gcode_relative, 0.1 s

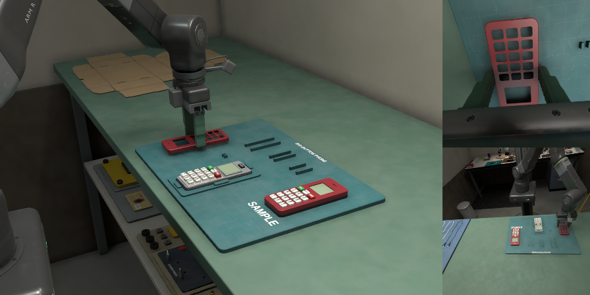R 513 334 30, 0 0 -100, 3 -100 0, 59. Base. Camera 197 -777 507, 29 87 -40, 94 -35 -6

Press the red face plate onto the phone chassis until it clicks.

G91 G1 X0.0 Y-3.2 Z4.3 A0.0 B0.0 C3.5 S53.8
